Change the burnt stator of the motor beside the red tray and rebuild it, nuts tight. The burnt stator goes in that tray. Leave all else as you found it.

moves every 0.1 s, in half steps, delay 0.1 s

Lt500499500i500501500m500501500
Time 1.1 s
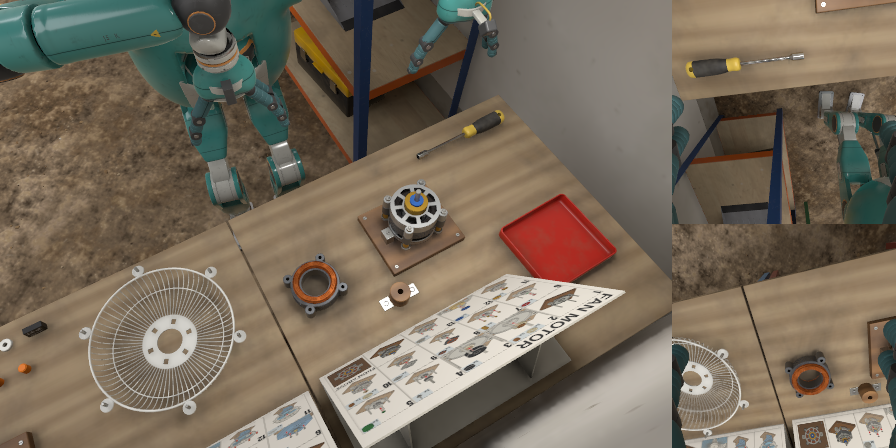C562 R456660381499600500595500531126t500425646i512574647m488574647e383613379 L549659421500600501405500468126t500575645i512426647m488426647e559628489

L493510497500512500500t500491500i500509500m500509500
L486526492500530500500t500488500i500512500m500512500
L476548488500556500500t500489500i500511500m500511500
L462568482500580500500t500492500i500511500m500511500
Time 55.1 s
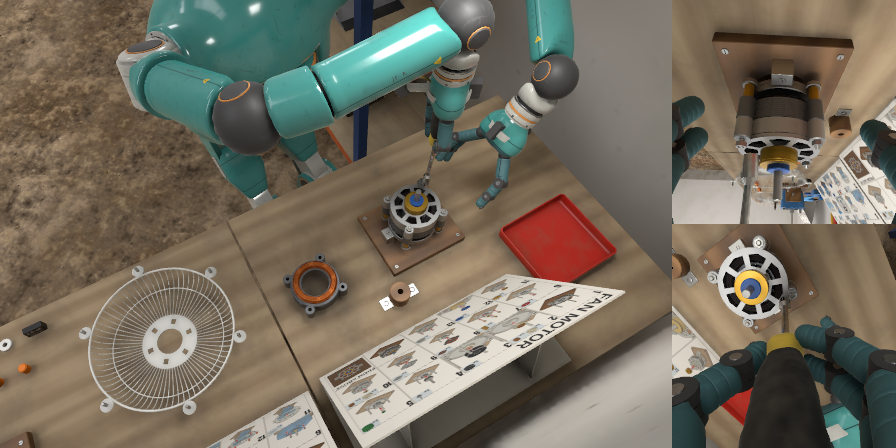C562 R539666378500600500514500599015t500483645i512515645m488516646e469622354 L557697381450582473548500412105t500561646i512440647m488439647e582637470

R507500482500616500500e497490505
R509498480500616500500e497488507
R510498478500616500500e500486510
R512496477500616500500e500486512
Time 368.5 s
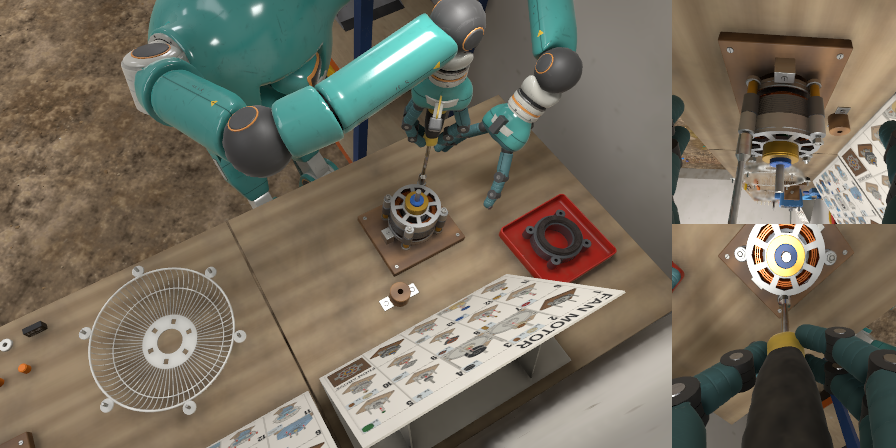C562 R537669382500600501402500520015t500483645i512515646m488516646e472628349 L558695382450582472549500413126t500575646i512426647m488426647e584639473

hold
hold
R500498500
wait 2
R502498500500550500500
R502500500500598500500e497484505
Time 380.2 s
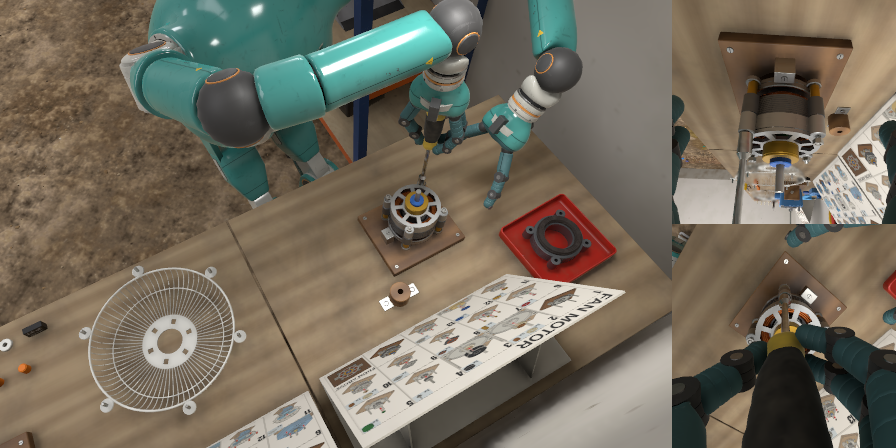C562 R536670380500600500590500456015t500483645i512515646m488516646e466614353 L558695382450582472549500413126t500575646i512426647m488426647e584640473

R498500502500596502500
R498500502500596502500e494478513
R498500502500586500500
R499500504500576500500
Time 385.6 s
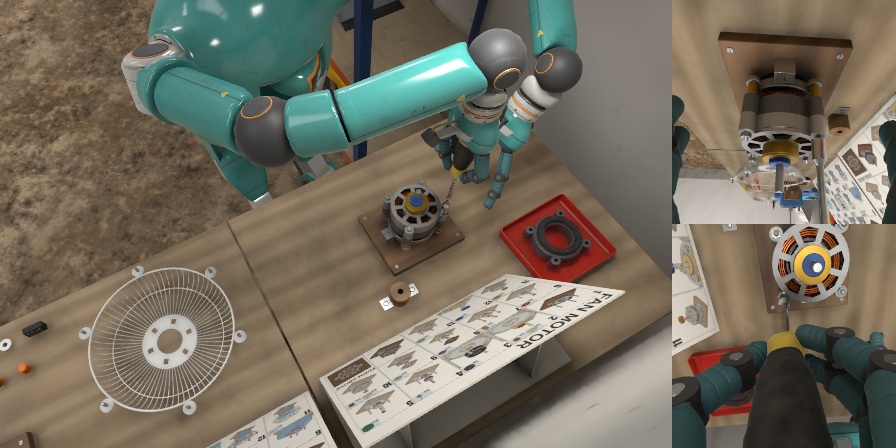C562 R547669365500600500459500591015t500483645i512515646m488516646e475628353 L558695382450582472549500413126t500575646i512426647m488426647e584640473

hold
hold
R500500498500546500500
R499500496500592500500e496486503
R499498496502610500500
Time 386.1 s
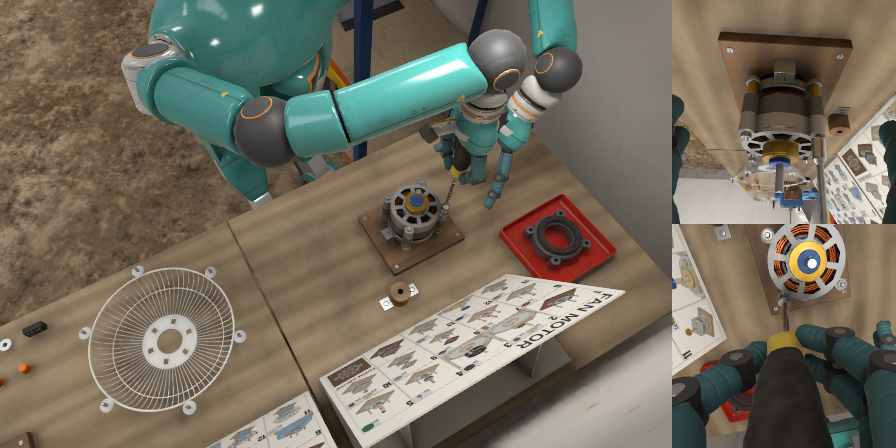C562 R547669364500600500480500598015t500483645i512515646m488516646e475628353 L558695382450582472549500413126t500575646i512426647m488426647e584640473

R499498496502612500500
R499500496500610500500
R499500496500610500500e494486503
R497500496502612500500
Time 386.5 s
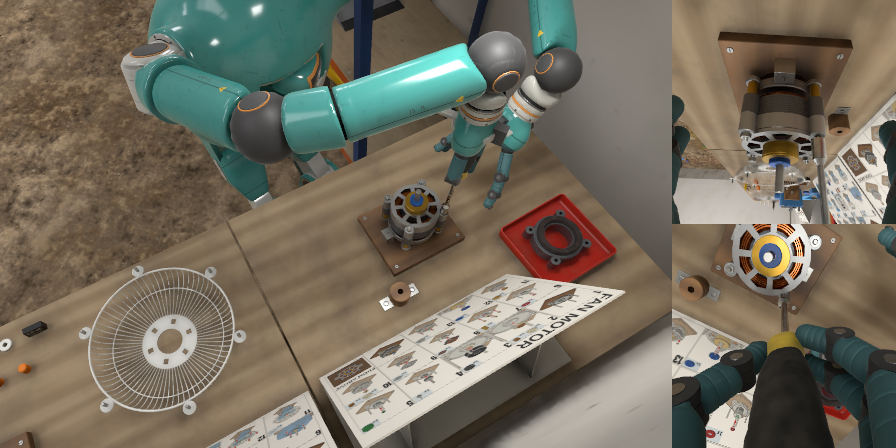C562 R547669363500600500559500581015t500483645i512515646m488516646e475626353 L558695382450582472549500413126t500575646i512426647m488426647e584639473

R495498497502612500500
R496498499500612500500e494486503
R496500499500612500500
R496498501502612500500e492482503
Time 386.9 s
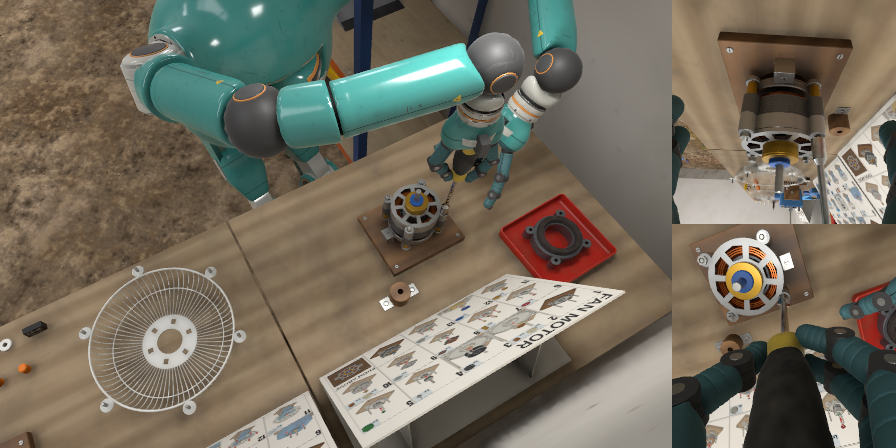C562 R546669363500600499599500511015t500483645i512515646m488516646e473623353 L558695382450582472549500413126t500575646i512426647m488426647e584640473

R496498501502612500500
R496500503500612500500
R496500503500612500500
R496500503502612500500e493482505
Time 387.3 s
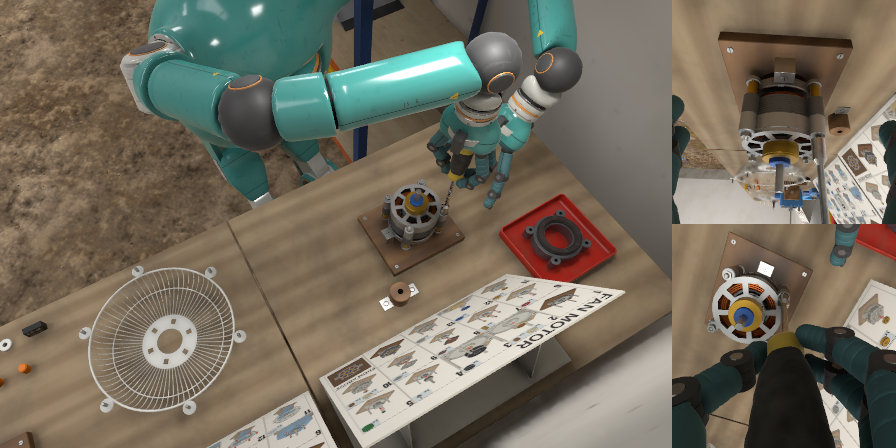C562 R545669363500600500575500434015t500483645i512515646m488516646e472620354 L558695382450582472549500413126t500575646i512426647m488426647e584639473

R497500505502612500500
R499500506500612500500
R499500506500612500500e498480513
R501500504502610500500
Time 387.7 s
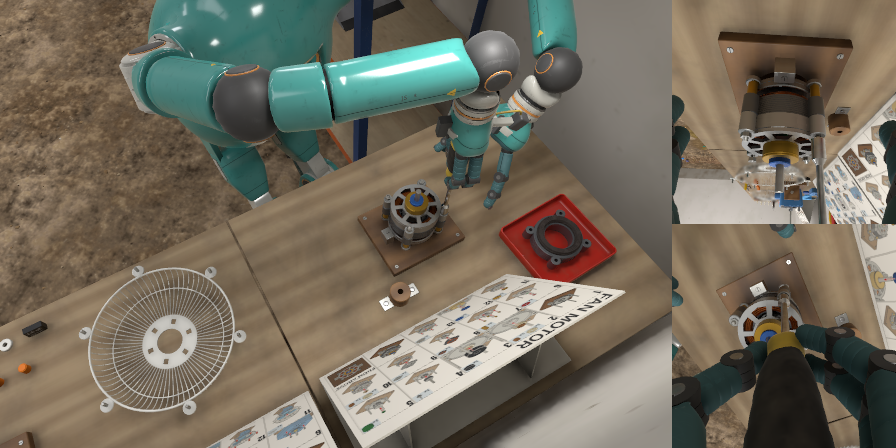C562 R545669364500600500501500400015t500483645i512515646m488516646e471617355 L558695382450582472549500413126t500575646i512426647m488426647e584640473

R501498504502612500500
R503500504500612500500e501482516
R503500506500604500500
R503498504500564500500
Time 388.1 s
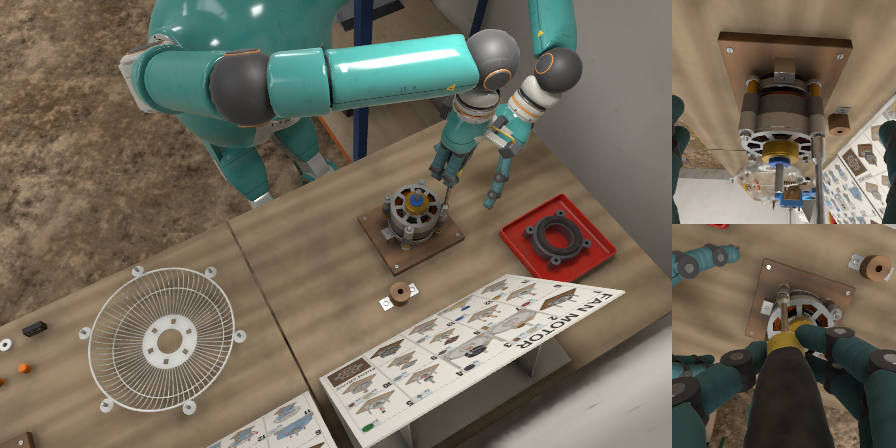C562 R545669365500600500427500432015t500483645i512515646m488516646e471613358 L558695382450582472549500413126t500575646i512426647m488426647e584639473

R500498500502524500500
hold
R500498500500500500500
hold
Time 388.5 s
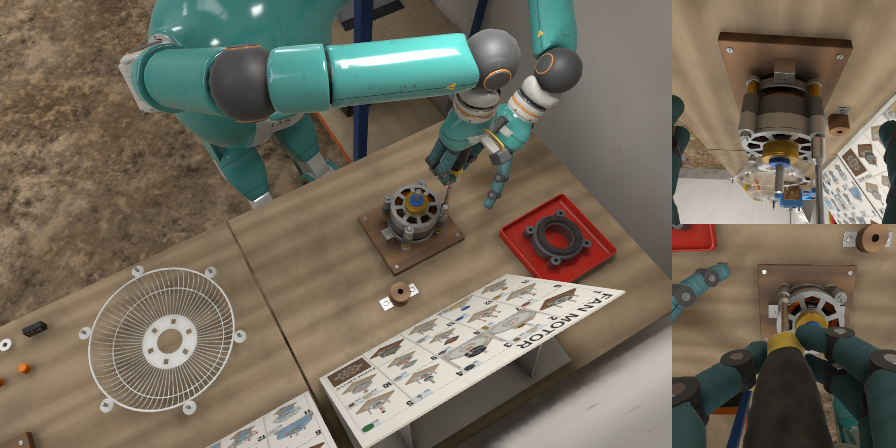C562 R545669365500600500415500447015t500483645i512515646m488516646e471612359 L558695382450582472549500413126t500575646i512426647m488426647e584639473

hold
R498490500
R498484500500492500500
R498486498500450500500
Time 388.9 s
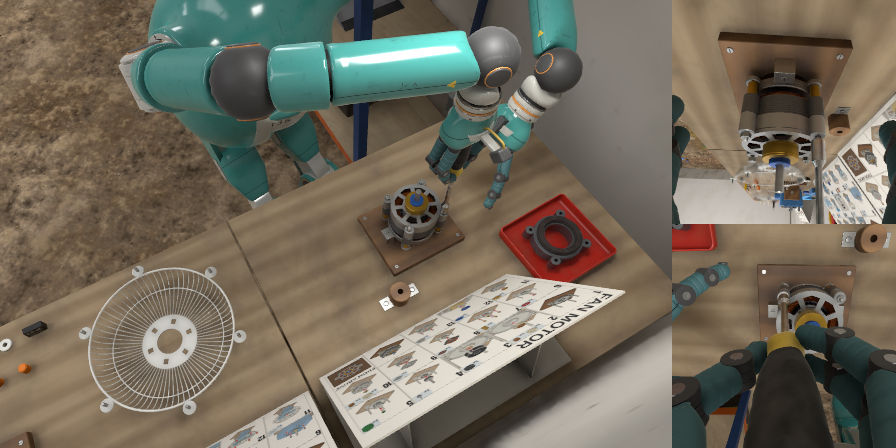C562 R545668365500600500416500446015t500483645i512515646m488516646e471611359 L558695382450582472549500413126t500575646i512426647m488426647e584639473

R497496496500406500500e498510490
R497500494500384500500
R497500496500380500500
R499500494500380500500e504516489
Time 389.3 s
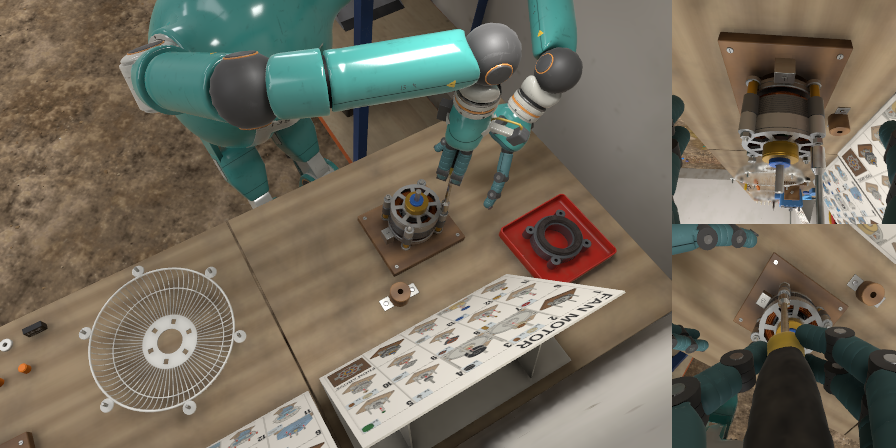C562 R545667365500600500469500405015t500483645i512515646m488516646e470613358 L558695382450582472549500413126t500575646i512426647m488426647e584640473

R501500494500380500500
R501500496498380498500
R503502495498380500500e505518493
R504500497500380500500
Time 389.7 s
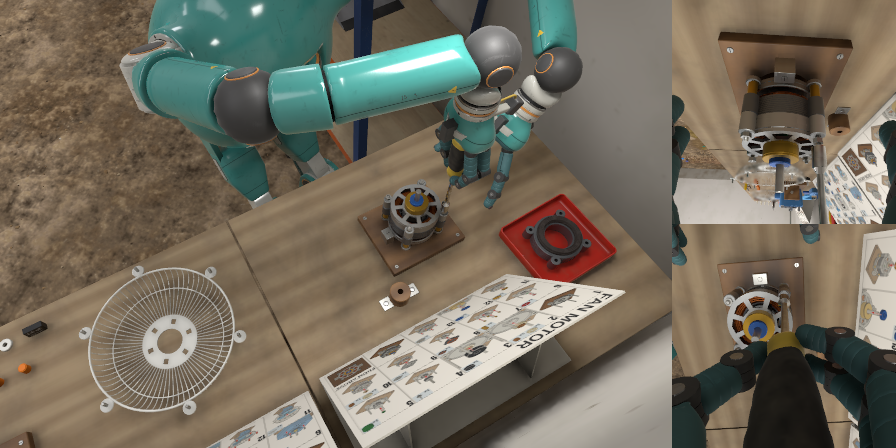C562 R545667363500600500555500416015t500483645i512515646m488516646e471617355 L558695382450582472549500413126t500575646i512426647m488426647e584639473

R504500499500380500500e506512497
R506500497500380500500
R506498499498380500500
R504500499500380500500e508514499
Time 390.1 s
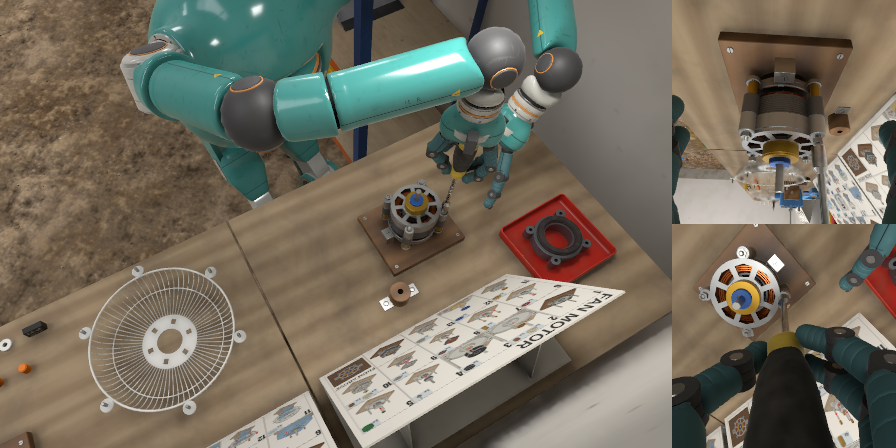C562 R546667363500600500599500490015t500483645i512515646m488516646e473621354 L558695383450582472549500413126t500575646i512426647m488426647e584639473

R504498501500380500500
R505500503500378500500
R505500505498380498500e506510499
R503500504498380498500
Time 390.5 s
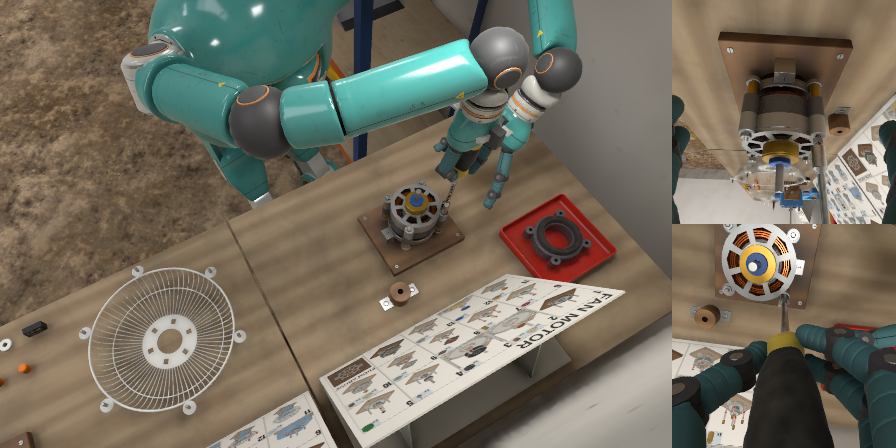C562 R547667363500600500569500572015t500483645i512515646m488516646e474624354 L558695382450582472549500413126t500575646i512426647m488426647e584640473

R501500506500380500500e504504501
R501502504500380500500
R501498504500380500500
R499498504498380500500
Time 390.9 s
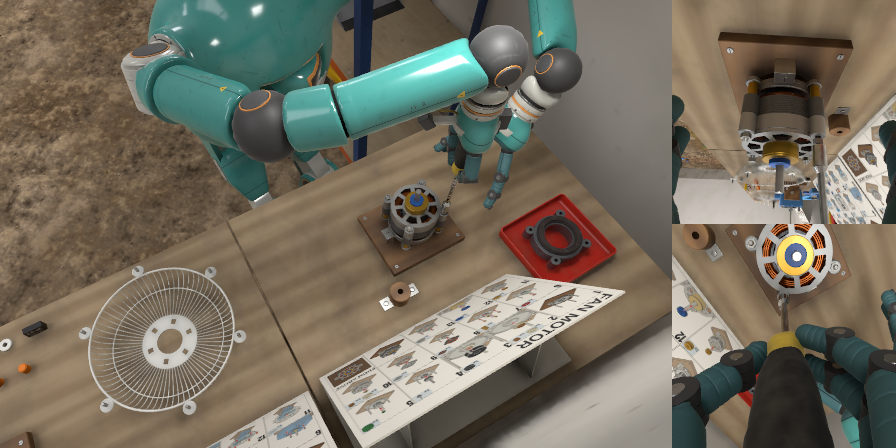C562 R547667364501600500487500599015t500483645i512515646m488516646e475626353 L558695382450582472549500413126t500575646i512426647m488426647e584640473

R497500505498384500500e502508498
R497500505500400500500
R496498503500422500500
R498500502500446500500e496498499
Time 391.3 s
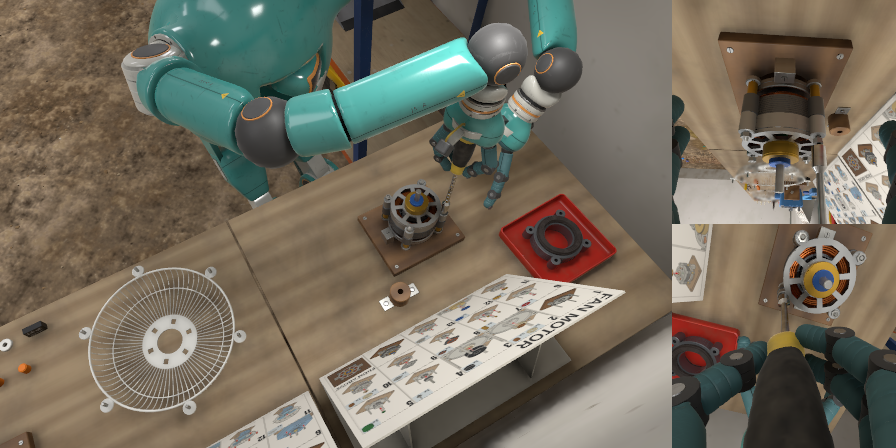C562 R547667365500600500420500561015t500483645i512515646m488516646e476628353 L558695382450582472549500413126t500575646i512426647m488426647e584640473

R498500502500464500500
R500498500500482500500
hold
hold
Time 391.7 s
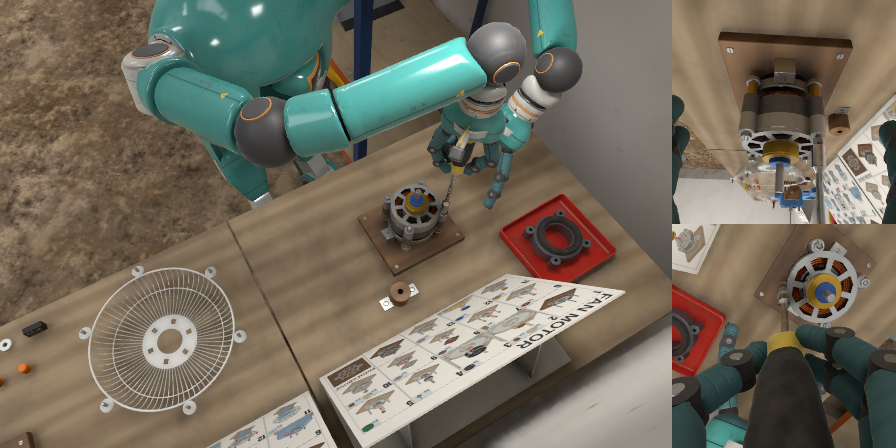C562 R547667365500600500409500541015t500483645i512515646m488516646e476628353 L558695382450582472549500413126t500575646i512426647m488426647e584640473

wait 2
R498502500
R498506500
R500508500
R500508500
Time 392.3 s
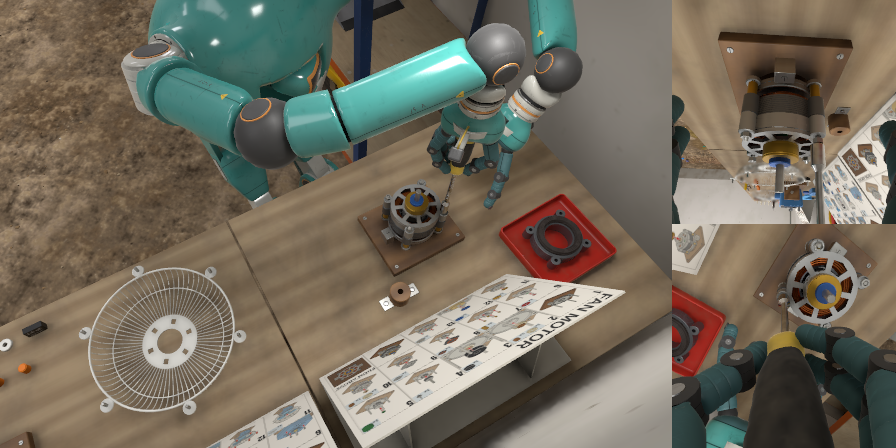C562 R546668365500600500409500541015t500483645i512515646m488516646e475629352 L558695382450582472549500413126t500575646i512426647m488426647e584640473

R500508500
hold
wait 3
R500502498
R500496498
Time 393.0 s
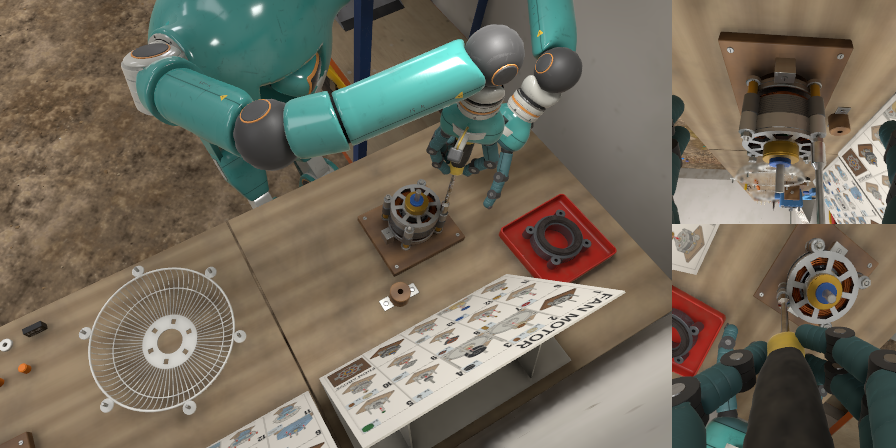C562 R546668365500600500409500541015t500483645i512515646m488516646e475629352 L558695383450582472549500413126t500575646i512426647m488426647e584640473

R502496500
hold
R500500500
R500502500
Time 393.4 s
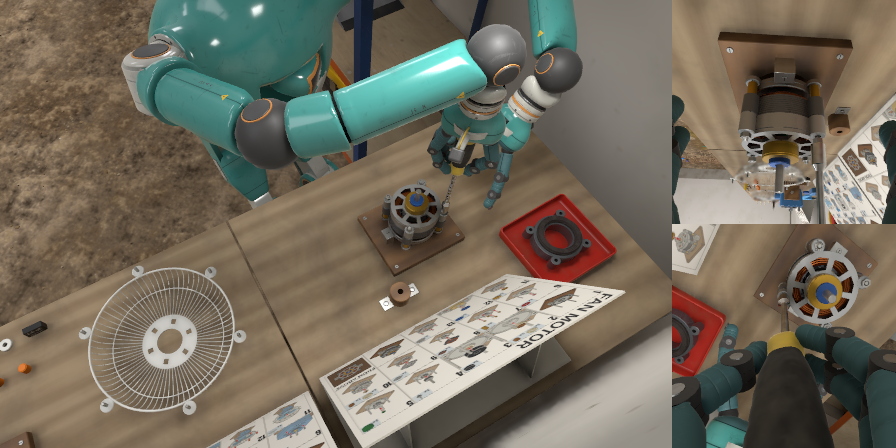C562 R547668365500600500409500541015t500483645i512515646m488516646e476629353 L558695382450582472549500413126t500575646i512426647m488426647e584640473

R500506500
R500506500
R500504500
R500502500
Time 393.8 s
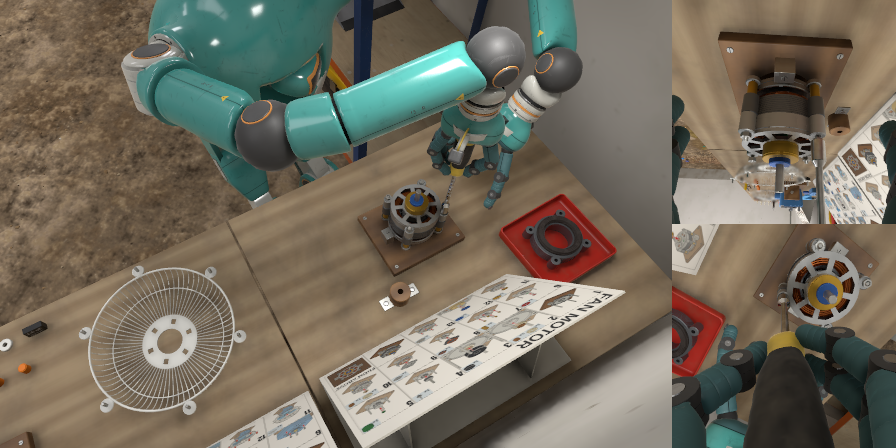C562 R547669365500600500409500541015t500483645i512515646m488516646e476629352 L558695382450582472549500413126t500575646i512426647m488426647e584639473

hold
hold
R500500500
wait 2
R502500500500548500500
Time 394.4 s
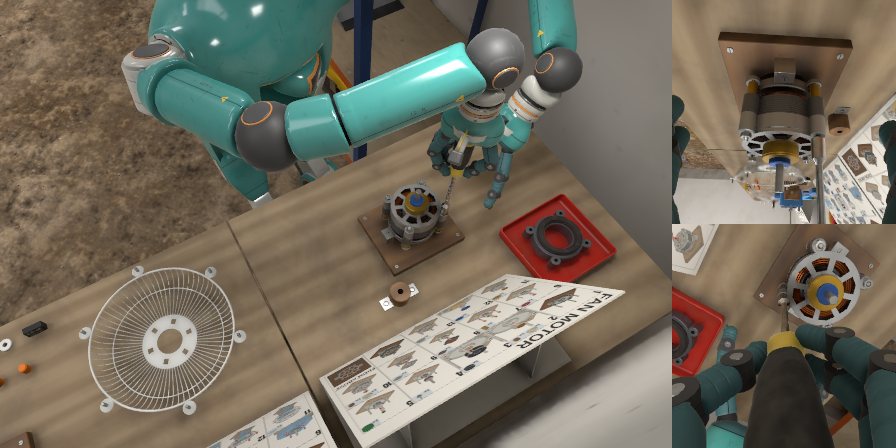C562 R547669365500600500409500541015t500483645i512515646m488516646e476629352 L558695382450582472549500413126t500575646i512426647m488426647e584639473

R504500497500598500500
R504498497500616500500e497488505
R503500495500618500500
R501500496500618500500
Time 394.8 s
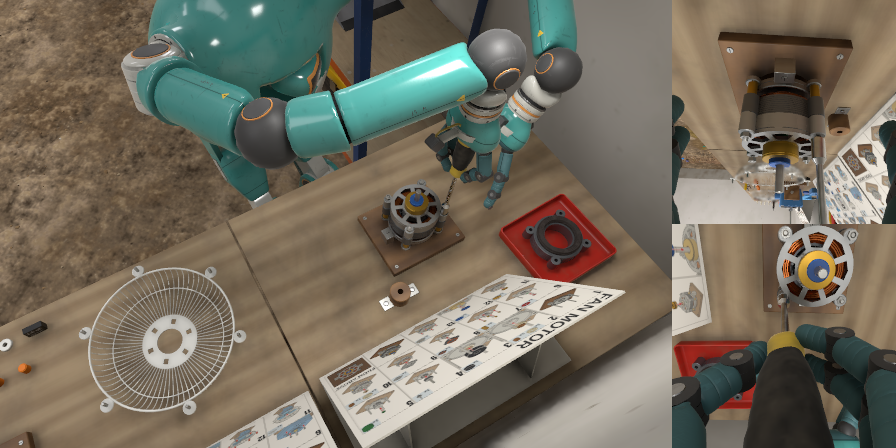C562 R547669365500600500455500589015t500483645i512515646m488516646e476628353 L558695382450582472549500413126t500575646i512426647m488426647e584640473

R499498496502618500500e496490501
R499498496502618500500
R499500496500618500500e492488501
R497500496500618500500
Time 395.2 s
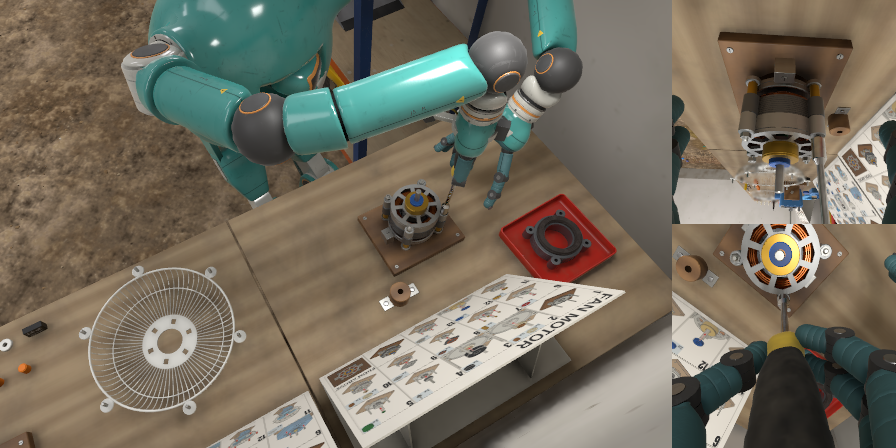C562 R547669364500600500540500592015t500483645i512515646m488516646e475627353 L558695382450582472549500413126t500575646i512426647m488426647e584640473

R497498496500620500500e492486501
R495500497502618500500
R496500499502618500500e492484501
R494500499502618500500
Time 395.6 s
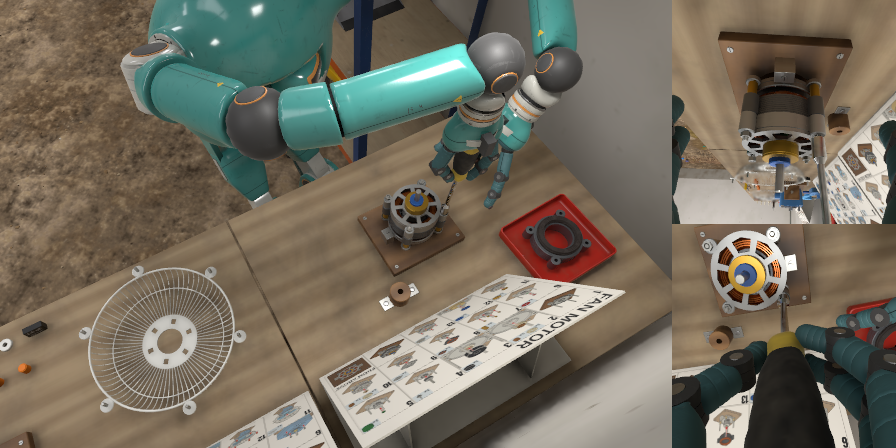C562 R546669363500600500596500527015t500483645i512515646m488516646e474624353 L558695382450582472549500413126t500575646i512426647m488426647e584639473

R496498501500618500500
R496498501500620500500e492484503
R496498503502620500500
R494498503502620500500e492482503
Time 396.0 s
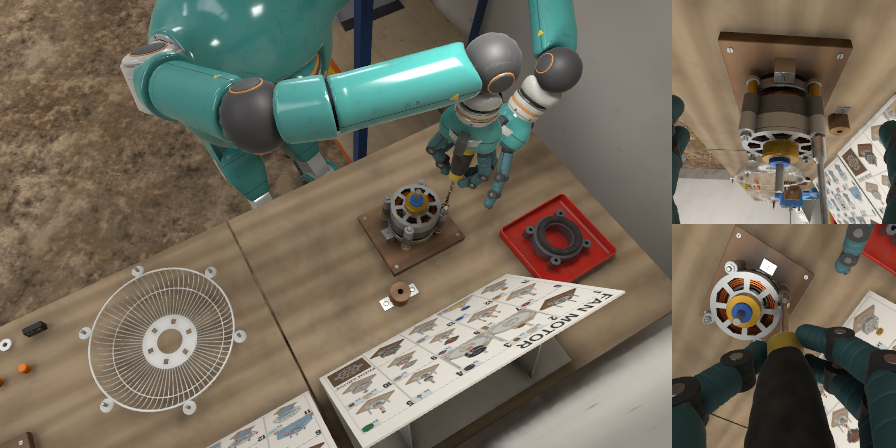C562 R545669363500600500582500442015t500483645i512515646m488516646e472621354 L558695382450582472549500413126t500575646i512426647m488426647e584640473

R496500503502618500500
R499500504500618500500e496480511
R499500506500618502500
R499500506500618502500
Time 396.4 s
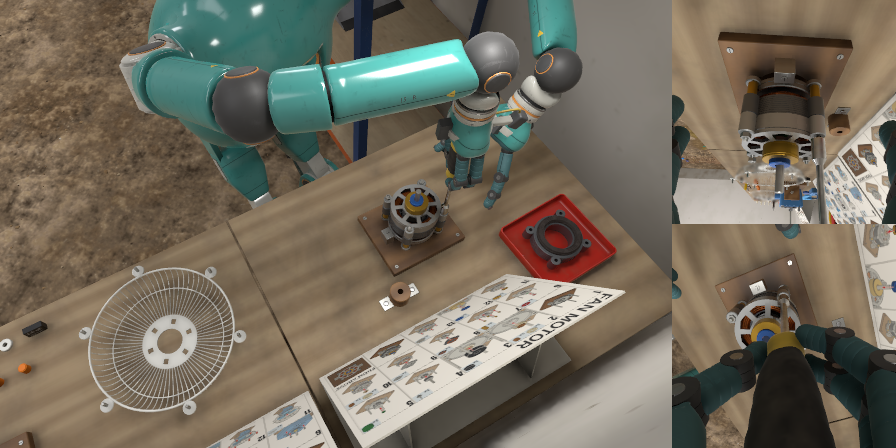C562 R545669364500600500507500400015t500483645i512515646m488516646e471617355 L558695382450582472549500413126t500575646i512426647m488426647e584640473

R501500506502620500500e496480513
R501500504500618500500
R501498504500610500500
R501490504500570500500
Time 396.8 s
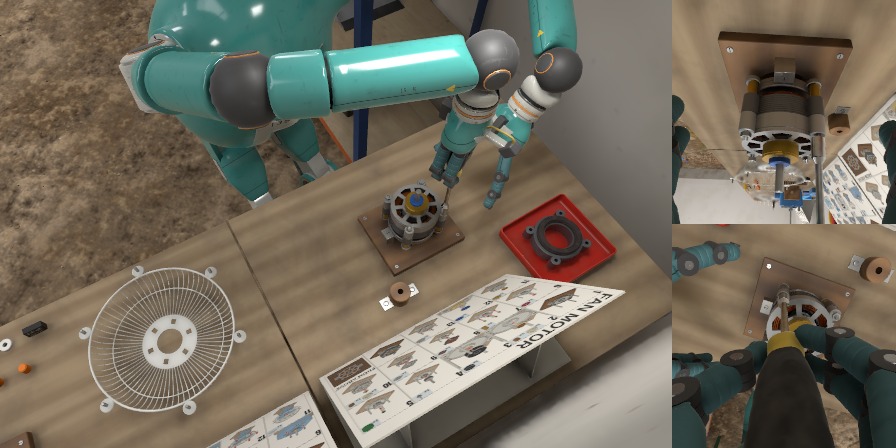C562 R545669365500600500428500430015t500483645i512515646m488516646e471613358 L558695382450582472549500413126t500575646i512426647m488426647e584639473

R500484500500518500500
R500486498500454500500e500500500
R497494496500406500500e501508492
R497500494500384500500
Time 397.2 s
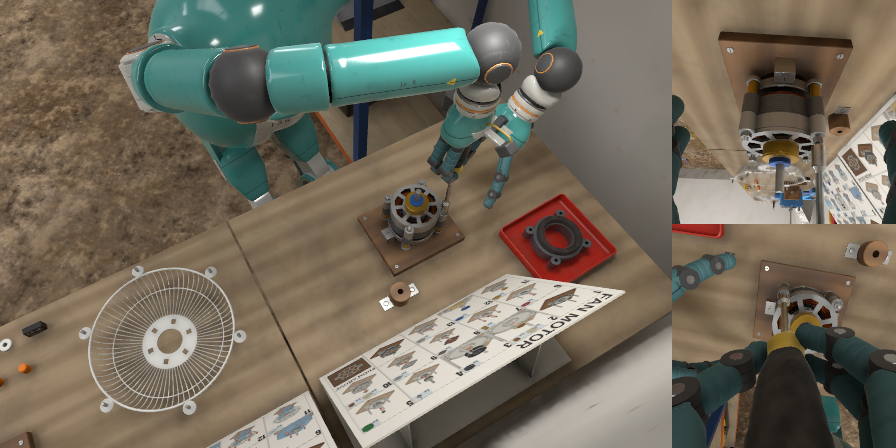C562 R545667365500600500431500428015t500483645i512515646m488516646e471612359 L558695383450582472549500413126t500575646i512426647m488426647e584639473

R499502494500380500500
R501500496500380500500e502518489
R501500496500380500500
R501500496498380500500
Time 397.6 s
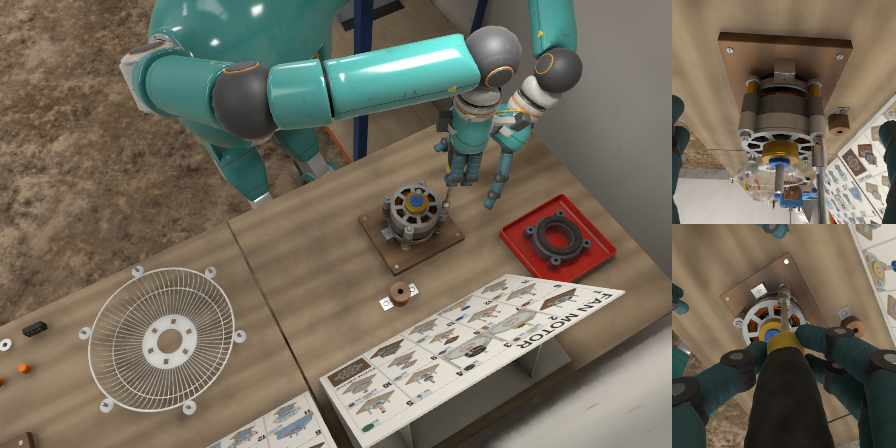C562 R545667364500600500512500401015t500483645i512515646m488516646e471616356 L558695382450582472549500413126t500575646i512426647m488426647e584639473

R503500495498380500500e505516495
R504498497500380500500
R504498497500378500500e506512497
R504500497500378500500
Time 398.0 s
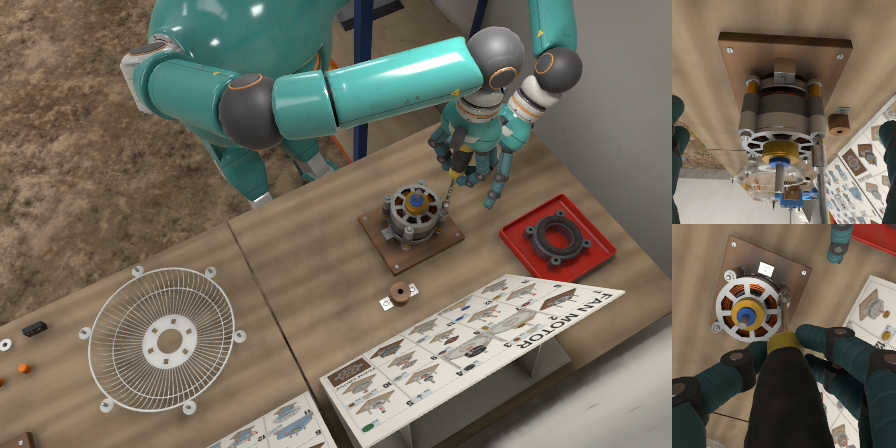C562 R545667363500600500585500448015t500483645i512515646m488516646e472620354 L558695382450582472549500413126t500575646i512426647m488426647e584639473

R506500499500380498500
R506500501500380500500e506512501
R505500503498380500500
R505498503498378500500
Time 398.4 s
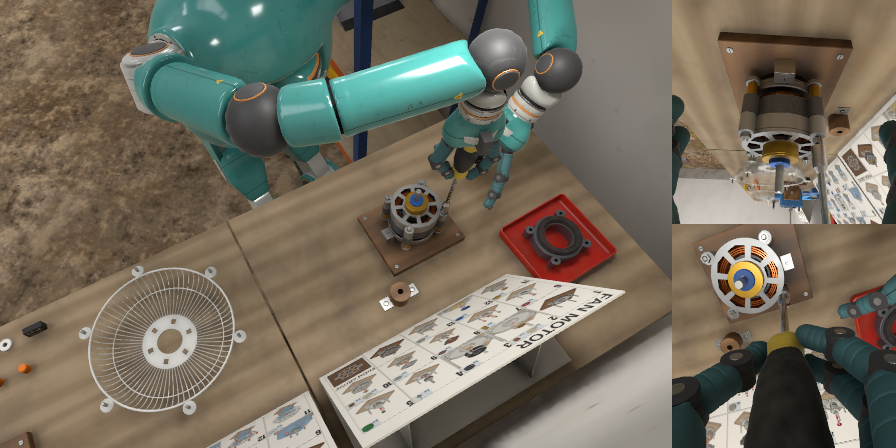C562 R547667363500600500594500534015t500483645i512515646m488516646e474623354 L558695382450582472549500413126t500575646i512426647m488426647e584639473

R503500504500378500500e506508501
R503500504500380500500
R501500506500380498500
R501500506500380500500
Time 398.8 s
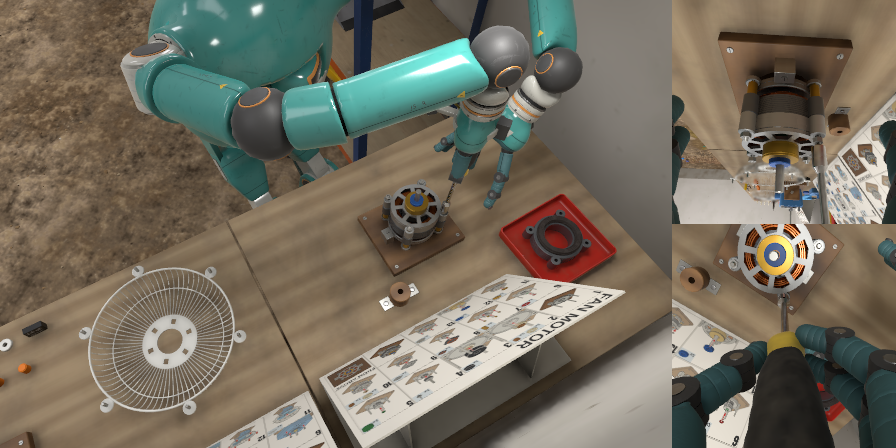C562 R547667364500600500532500595015t500483645i512515646m488516646e475625354 L558695382450582472549500413126t500575646i512426647m488426647e584639473

R499498504498380500500e502506500
R499500504498380500500
R499500504500384500500
R498500502500400500500e500504498
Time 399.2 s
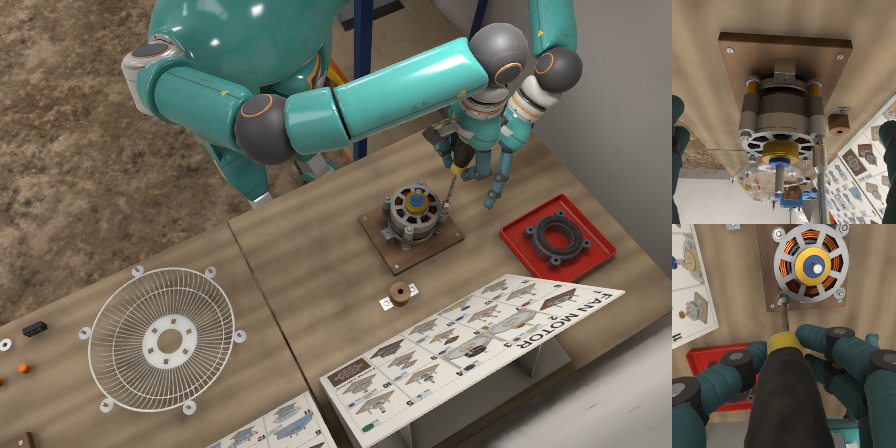C562 R547667365500600500446500584015t500483645i512515646m488516646e476627353 L558695383450582472549500413126t500575646i512426647m488426647e584640473

R498500500500420500500
R498498500500446500500
R498500502500466500500
R498500502500484500500
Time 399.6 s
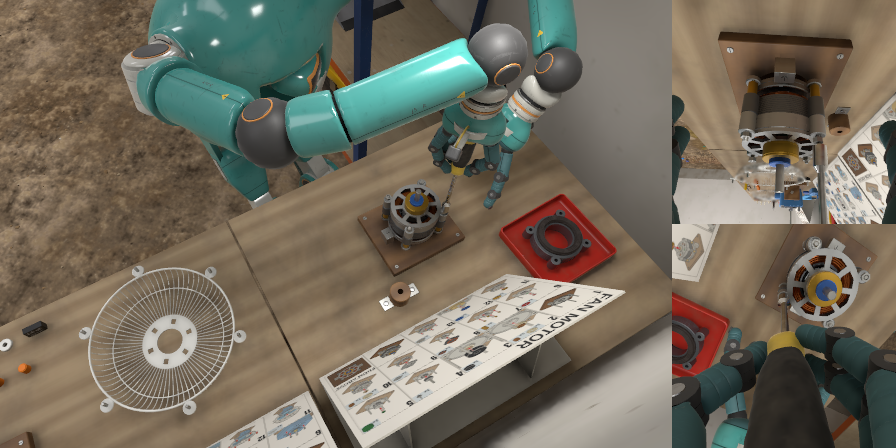C562 R547667365500600500411500545015t500483645i512515646m488516646e476629353 L558695382450582472549500413126t500575646i512426647m488426647e584640473

R500500500500494500500
hold
hold
hold
R498504500
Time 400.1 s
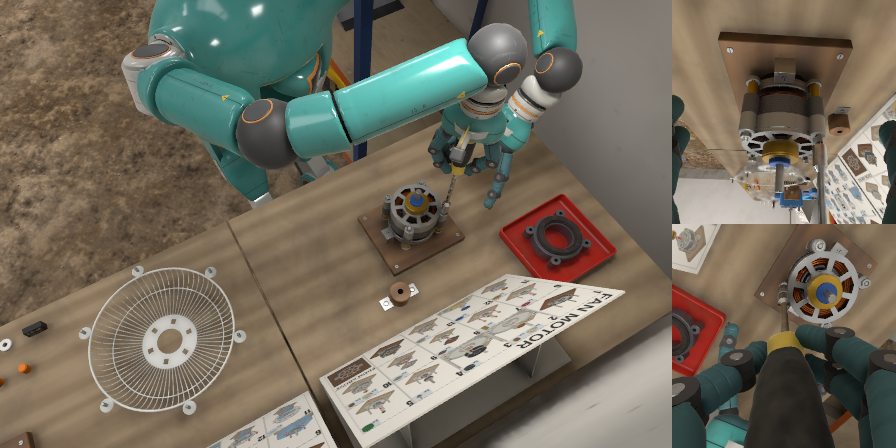C562 R547667365500600500409500541015t500483645i512515646m488516646e476629353 L558695382450582472549500413126t500575646i512426647m488426647e584640473

R498506502
R498508500
R500506500
R500506500
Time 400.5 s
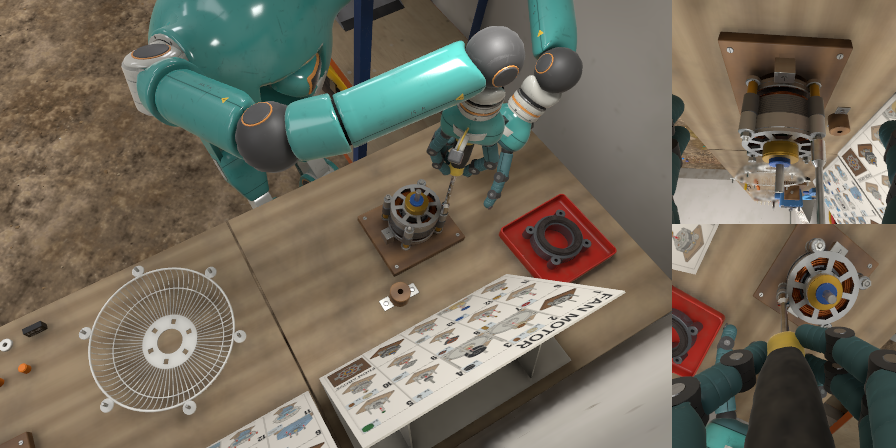C562 R546669365500600500409500541015t500483645i512515646m488516646e476630352 L558695382450582472549500413126t500575646i512426647m488426647e584640473

hold
hold
hold
hold
R502498498500550500500
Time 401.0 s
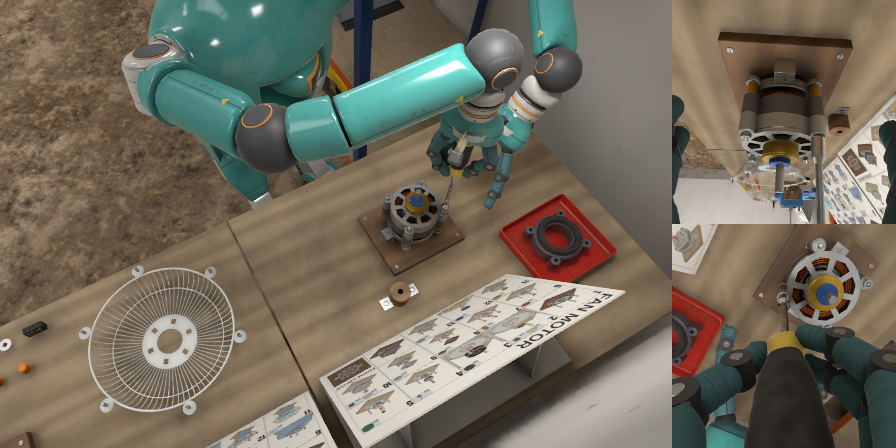C562 R546669365500600500409500541015t500483645i512515646m488516646e476630352 L558695382450582472549500413126t500575646i512426647m488426647e584640473

R504500497500598500500e501492504
R504500497500616500500
R504500497502618500500m500485493e497484505
R503500495502620500500
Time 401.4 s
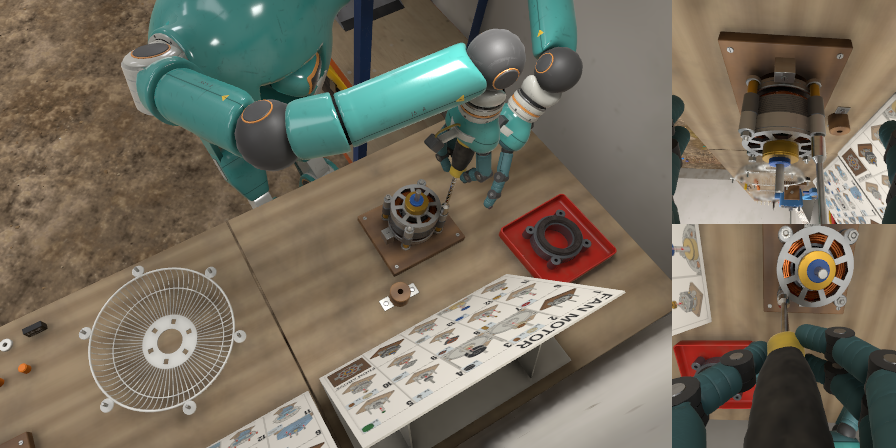C562 R547669365500600500455500589015t500483645i512515646m488516646e476629352 L558695382450582472549500413126t500575646i512426647m488426647e584639473

R501498494500620500500
R499498494500618500500
R499498494502618500500e494486501
R497498494502618500500t500519491i500484493m500484493
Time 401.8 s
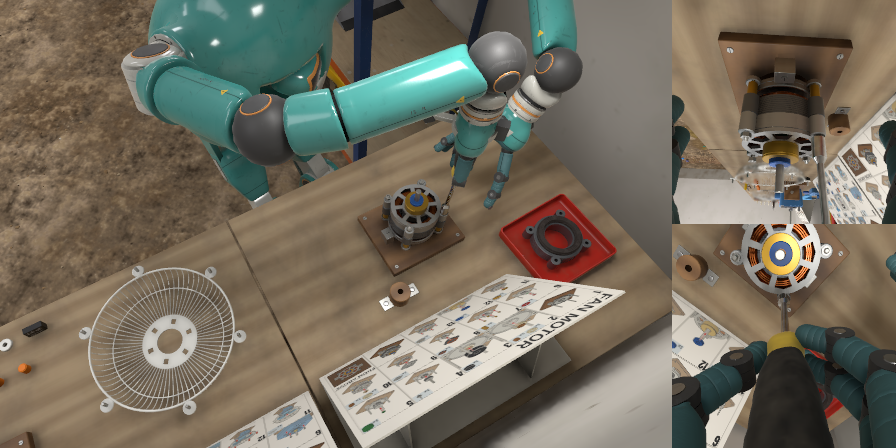C562 R547669364500600500540500591015t500483645i512515646m488516646e475627353 L558695382450582472549500413126t500575646i512426647m488426647e584640473

R495498497500620500500
R496500499500620500500e494486501
R496500499500618500500
R494500499502618500500t500520490
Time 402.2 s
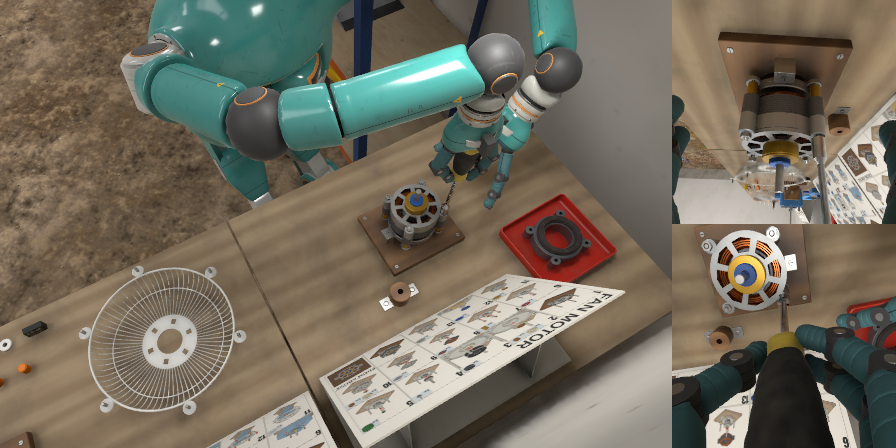C562 R546669363500600499597500526015t500483645i512515646m488516646e474624353 L558695382450582472549500413126t500575646i512426647m488426647e584639473

R494500499502618500500e492484501
R494500501500618500500t500520491m500483493
R494498503500618500500t500521490i500483493
R496498503502618500500e495482505
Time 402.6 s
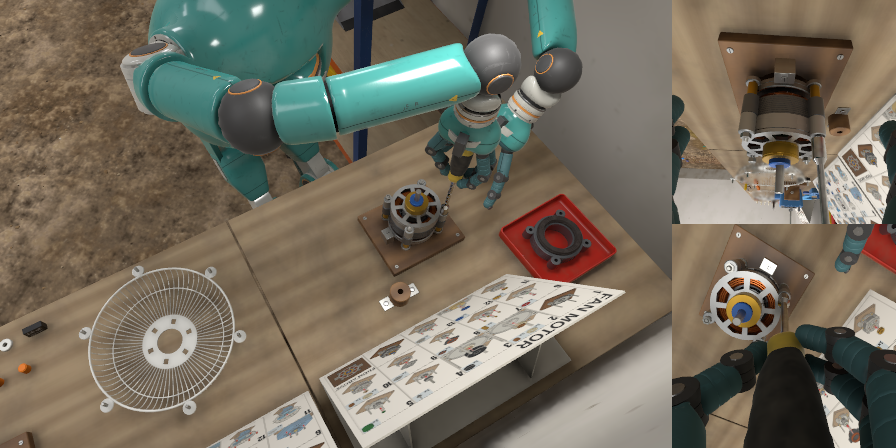C562 R545669363500600499582500442015t500484645i512515646m488516646e472621353 L558695382450582472549500413126t500575646i512426647m488426647e584640473

R496500503502618500500
R497500505500618500500
R499500506500618502500e496482513
R501500506502618502500
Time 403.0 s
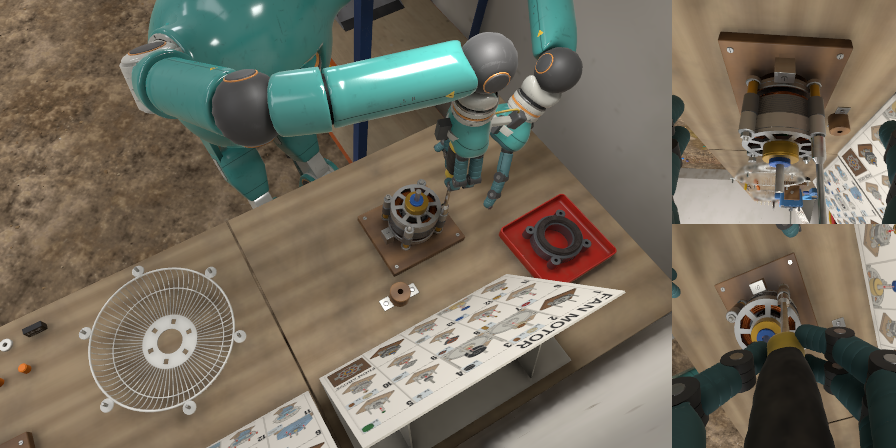C562 R544670364500600500507500400015t500484645i512515646m488516646e471618354 L558695382450582472549500413126t500575646i512426647m488426647e584639473

R501498506500618500500
R501498506500618500500e499480514
R501498506500612500500
R501490504500572500500
